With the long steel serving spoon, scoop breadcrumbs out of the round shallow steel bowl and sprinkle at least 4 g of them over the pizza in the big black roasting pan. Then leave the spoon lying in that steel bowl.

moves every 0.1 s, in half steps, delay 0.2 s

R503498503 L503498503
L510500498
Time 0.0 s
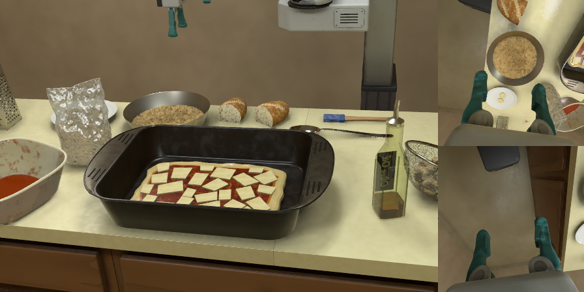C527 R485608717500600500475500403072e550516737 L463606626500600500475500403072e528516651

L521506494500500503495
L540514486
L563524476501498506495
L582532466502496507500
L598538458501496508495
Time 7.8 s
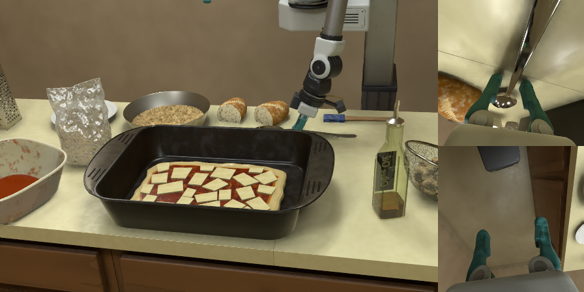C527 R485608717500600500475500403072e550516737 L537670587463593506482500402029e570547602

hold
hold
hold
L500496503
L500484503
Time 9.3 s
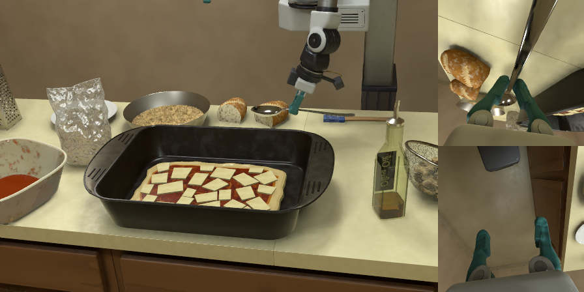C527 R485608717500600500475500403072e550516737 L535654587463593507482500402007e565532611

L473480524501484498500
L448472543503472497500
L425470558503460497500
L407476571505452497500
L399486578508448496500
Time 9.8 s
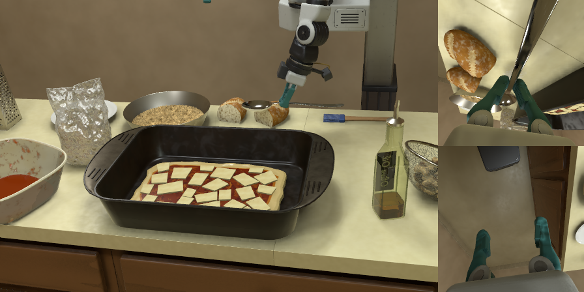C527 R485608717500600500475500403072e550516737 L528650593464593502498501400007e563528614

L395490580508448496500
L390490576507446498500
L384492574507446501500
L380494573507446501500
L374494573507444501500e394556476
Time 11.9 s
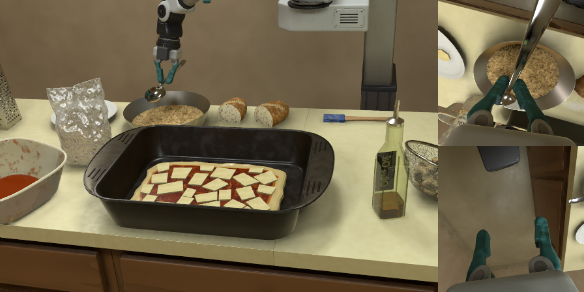C527 R485608717500600500475500403072e550516737 L448647640480596483594514468007e516557613

L471518485539488544500
L473524486536486545500e548558456
L480530489530488537500
L492536494518492525500
L505540497509494515500
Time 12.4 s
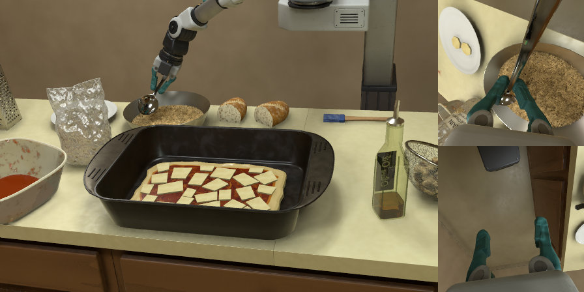C527 R485608717500600500475500403072e550516737 L441653636450587505585550485007e525564604

L523528493
L540514489
L551506485500502497500
L555502483498502496500e540492486
L553500481
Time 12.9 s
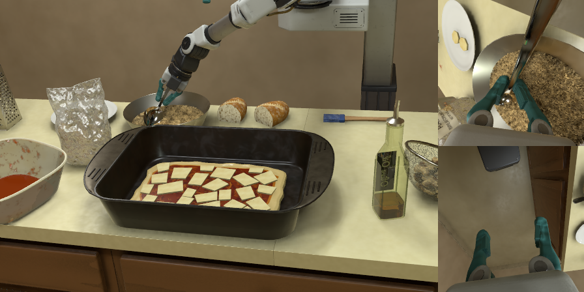C527 R485608717500600500475500403072e550516737 L446660634442581508581558491007e533575599

L553500481498500499500
L555498483497502497500
L554500484498502496500
L549500483497502495500
L545500485496502492500
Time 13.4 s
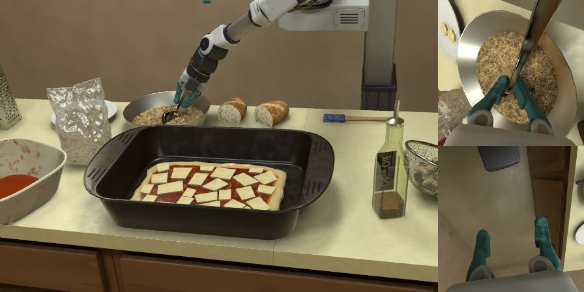C527 R485608717500600500475500403072e550516737 L460661629444583508582556489007e544572596

L536500490496504486500e496466505
L525500494492506481500e473454511
L517500495487508474500e443440523
L511498499485510467500e426436535
L507496501482512465500
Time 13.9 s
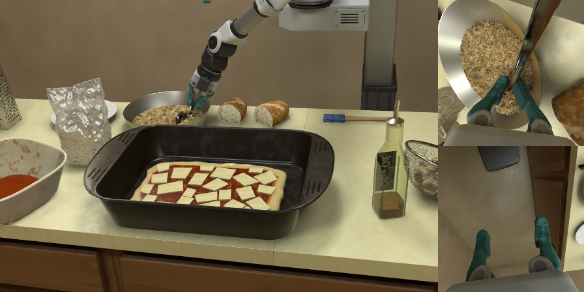C527 R485608717500600500475500403072e550516737 L469661625455589505587546483007e546564597

L507494501481512466500
L510492500479510465500
L512490502475510467500
L505486504472508475500
L495480506468506482500
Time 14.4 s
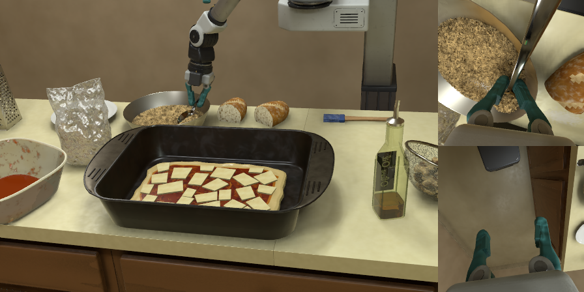C527 R485608717500600500475500403072e550516737 L471661625484598492594513469007e529552606

L485474509462502490500
L481470511460502499500
L484474507468500502500
L488482506476500501500
L495490503
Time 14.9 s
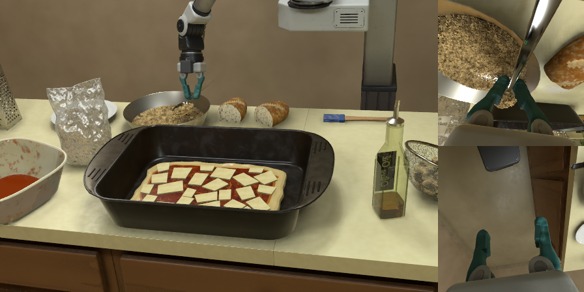C527 R485608717500600500475500403072e550516737 L468655627494593463594493465007e516549616

hold
hold
hold
hold
hold
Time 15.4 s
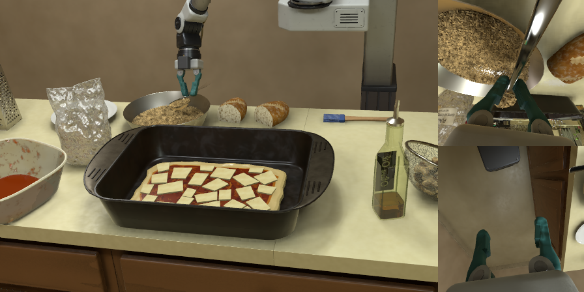C527 R485608717500600500475500403072e550516737 L466654627494590456594490466007e513548620

hold
hold
L504486495
L506472487
L510454475500496500500e531474487
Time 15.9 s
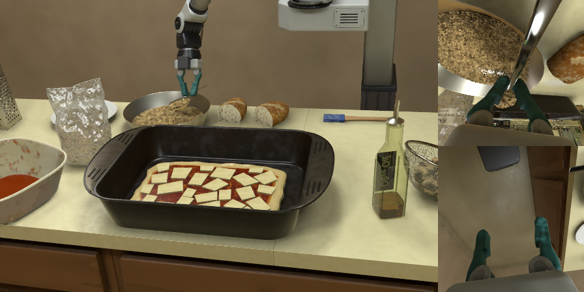C527 R485608717500600500475500403072e550516737 L466654627494590456594490466007e513548620

L513442462502494501500e543464485
L515444443503494503500
L518456430503494503500
L518472417503492503500
L520486408503490505500
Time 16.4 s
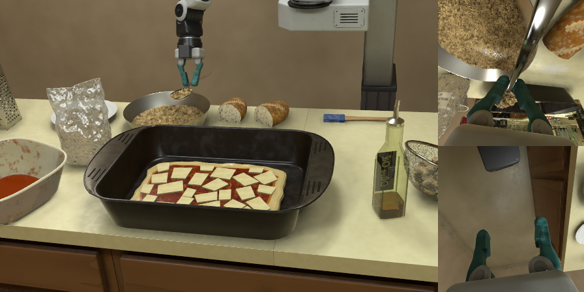C527 R485608717500600500475500403072e550516737 L469642616494590458595492469007e522540617

L521494404503490505500
L523494405503490505500
L524494404505490504500e539514470
L524494404505490504500
L525496402503490505500
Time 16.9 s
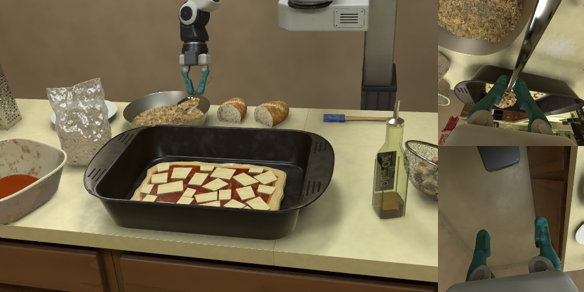C527 R485608717500600500475500403072e550516737 L474639592494592461597496477007e533538612

L524496404503490505500
L521496407503490505500
L520498411503490505500
L518504420504492508500
L514510432507492513500
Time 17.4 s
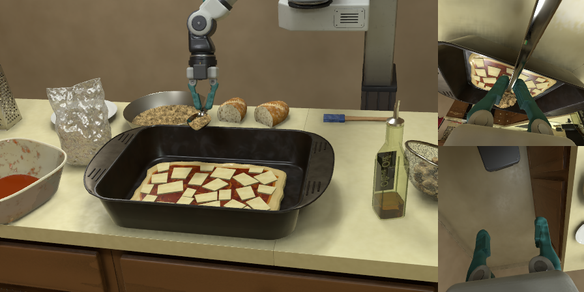C527 R485608717500600500475500403072e550516737 L479639566494593465599501486007e542543605

L509512453514494521500
L505512471519494531500
L501512486521494538500
L498508493524494540500
L493504492523492542500
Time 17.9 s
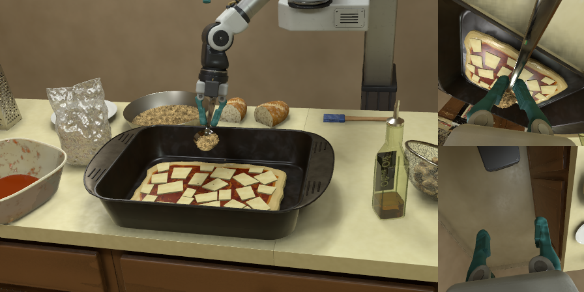C527 R485608717500600500475500403072e550516737 L481643552479595476598520494007e550553599

L490502487521492540500
L485500483517492537500
L482496481515490535500
L482494478514488534500
L485492477512488533500
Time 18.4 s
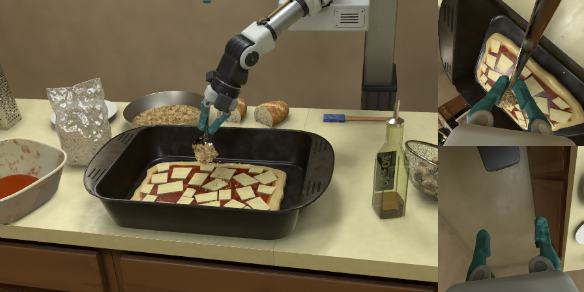C527 R485608717500600500475500403072e550516737 L479644548449586490585551507007e563567595

L485492477512490533500
L483492476512488533500
L483494476512488530500
L483494476512486530500
L483494476512486533500
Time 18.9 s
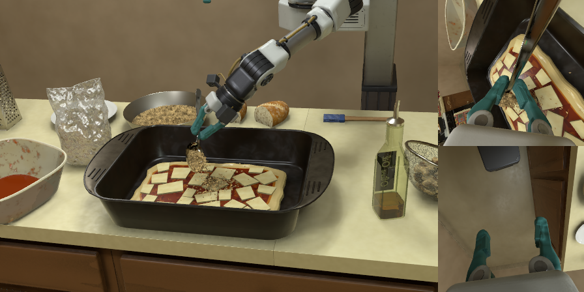C527 R485608717500600500475500403072e550516737 L474643541427568493566572523007e567583596

L486492479511484534500
L489492481511482534500
L491492482509482533500
L494492488507486529500e491554518
L498494490507488523500e491548518
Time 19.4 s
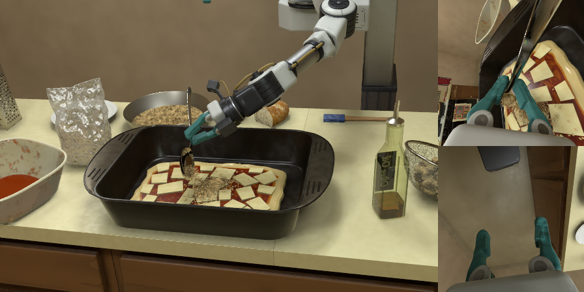C527 R485608717500600500475500403072e550516737 L470642535412546488538584539007e566597598

L499496494503492515500e492532514
L500496497501496508500
L502496501500498503500
hold
hold
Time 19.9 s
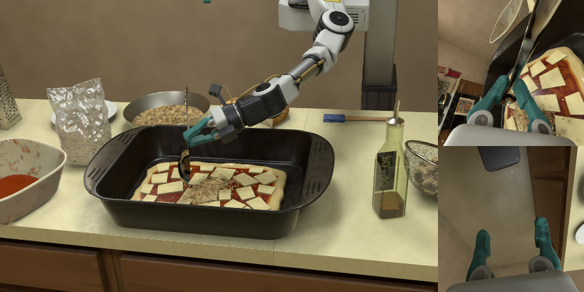C527 R485608717500600500475500403072e550516737 L469641532407532483522587544007e564606602

hold
hold
hold
L502496504
L502494504
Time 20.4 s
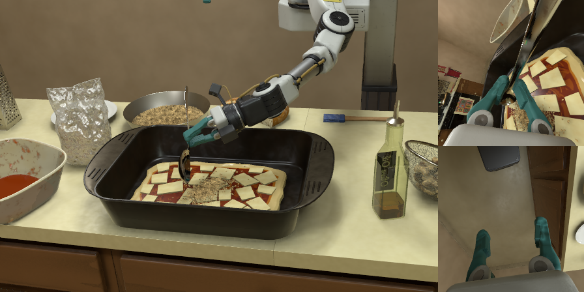C527 R485608717500600500475500403072e550516737 L469641532407533482522587545007e564606602

hold
hold
hold
hold
hold
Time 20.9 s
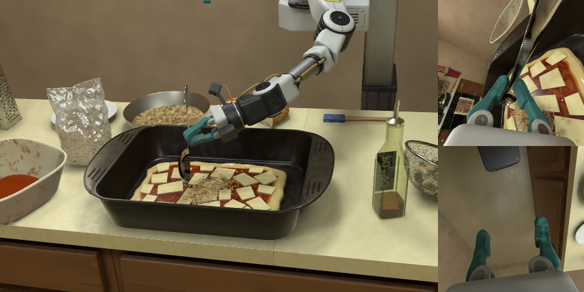C527 R485608717500600500475500403072e550516737 L469641532407533482522587545007e564606602

hold
hold
hold
hold
hold
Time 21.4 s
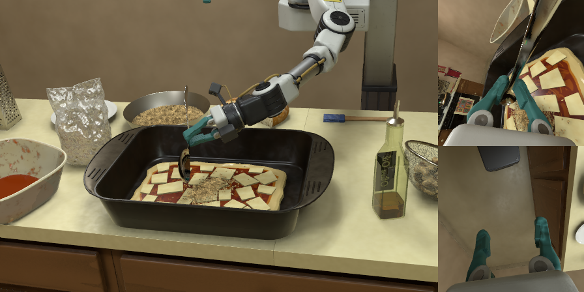C527 R485608717500600500475500403072e550516737 L469641532407533482522587545007e564606602

hold
hold
hold
hold
hold
